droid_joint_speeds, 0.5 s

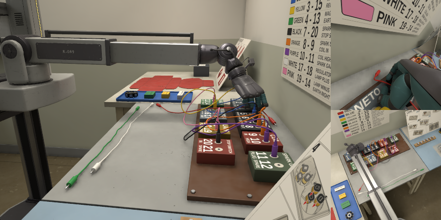R joints -5 88 305 -32 -63 79, 942 -1 37, 22 12 -97, 48 -88 0, 4, tips 18 31 103, 18 65 105, 6 36 87, -9 32 78, -18 32 70. Torso joints 609. Base. Camera 797 -886 314, -20 93 -30, 98 20 -2

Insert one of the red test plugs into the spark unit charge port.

[0.00, 0.00, 0.000, 0.00, 0.00, 0.00, 1.00, 0.001, 0.011, -0.002, 0.002, -0.015, -0.002, 0.000, 0.000, 0.000, 0.000, 0.000, 0.000, 0.000, 0.000, 0.000, 0.000, 0.000, 0.000, 0.000]
